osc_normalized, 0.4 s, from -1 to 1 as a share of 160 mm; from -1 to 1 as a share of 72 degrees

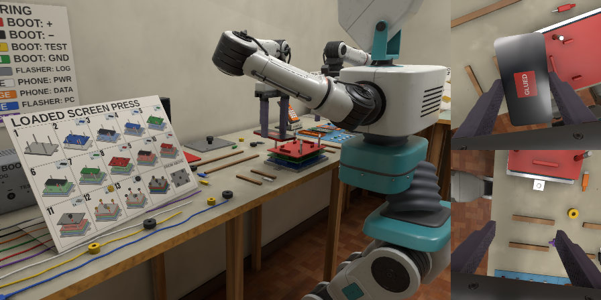R 304 -141 130, 0 1 -100, 100 -1 0, 91. L 333 168 131, 0 0 -100, -19 -98 0, 68. Base. Camera -321 1032 390, 68 -67 -28, -70 -71 -1

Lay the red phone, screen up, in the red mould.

[-0.002, -0.018, -0.005, 0.000, 0.000, 0.000, -0.41, -0.080, -0.278, 0.048, 0.000, 0.000, -0.577, 0.07, 0.000, 0.000, 0.000]
